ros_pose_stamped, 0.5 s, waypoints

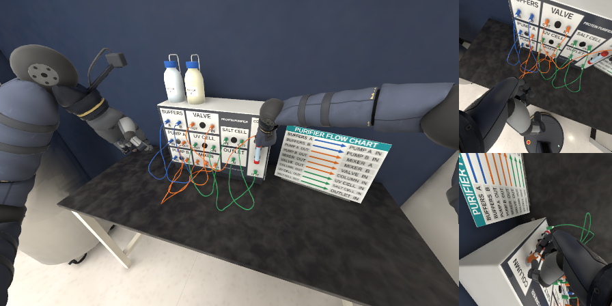R 728 -91 333, 94 21 -26, -19 -31 -93, 4, tips 17 33 107, 18 61 108, 7 44 74, -10 40 66, -22 39 59. L 459 235 399, -19 -64 -75, -77 -38 51, 21, tips 16 -22 106, 17 -72 107, 6 -43 74, -10 -40 66, -22 -39 60. Base. Head 4 34. Camera 138 6 624, 82 6 -56, 7 -100 0
right_pose: {position: {x: 0.7277, y: -0.0906, z: 0.3334}, orientation: {x: -0.679, y: 0.409, z: -0.440, w: 0.422}}
right_gripper: {position: 0.0044}
right_thumb: {thumb_x: 0.0171, thumb_y: 0.0328, thumb_z: 0.1066}
right_index: {index_x: 0.0180, index_y: 0.0609, index_z: 0.1076}
right_middle: {middle_x: 0.0068, middle_y: 0.0436, middle_z: 0.0742}
right_ring: {ring_x: -0.0100, ring_y: 0.0401, ring_z: 0.0658}
right_little: {little_x: -0.0216, little_y: 0.0387, little_z: 0.0594}
left_pose: {position: {x: 0.4586, y: 0.2354, z: 0.3994}, orientation: {x: 0.826, y: -0.438, z: 0.069, w: 0.348}}
left_gripper: {position: 0.0207}
left_thumb: {thumb_x: 0.0164, thumb_y: -0.0220, thumb_z: 0.1062}
left_index: {index_x: 0.0170, index_y: -0.0720, index_z: 0.1074}
left_middle: {middle_x: 0.0064, middle_y: -0.0435, middle_z: 0.0740}
left_ring: {ring_x: -0.0098, ring_y: -0.0401, ring_z: 0.0658}
left_little: {little_x: -0.0216, little_y: -0.0391, little_z: 0.0597}
base: {forward: 0.0000, left: 0.0000, turn_left: 0.000}
head: {pan: 0.069, tilt: 0.600}

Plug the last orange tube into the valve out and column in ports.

right_pose: {position: {x: 0.7283, y: -0.0908, z: 0.3333}, orientation: {x: -0.679, y: 0.409, z: -0.440, w: 0.421}}
right_gripper: {position: 0.0003}
right_thumb: {thumb_x: 0.0178, thumb_y: 0.0382, thumb_z: 0.1039}
right_index: {index_x: 0.0192, index_y: 0.0527, index_z: 0.1050}
right_middle: {middle_x: 0.0061, middle_y: 0.0436, middle_z: 0.0704}
right_ring: {ring_x: -0.0100, ring_y: 0.0401, ring_z: 0.0628}
right_little: {little_x: -0.0206, little_y: 0.0397, little_z: 0.0574}
left_pose: {position: {x: 0.4589, y: 0.2354, z: 0.3993}, orientation: {x: 0.826, y: -0.438, z: 0.069, w: 0.348}}
left_gripper: {position: 0.0210}
left_thumb: {thumb_x: 0.0164, thumb_y: -0.0222, thumb_z: 0.1063}
left_index: {index_x: 0.0162, index_y: -0.0727, index_z: 0.1077}
left_middle: {middle_x: 0.0064, middle_y: -0.0440, middle_z: 0.0746}
left_ring: {ring_x: -0.0098, ring_y: -0.0400, ring_z: 0.0657}
left_little: {little_x: -0.0211, little_y: -0.0393, little_z: 0.0589}
base: {forward: -0.0001, left: 0.0000, turn_left: 0.000}
head: {pan: 0.066, tilt: 0.602}
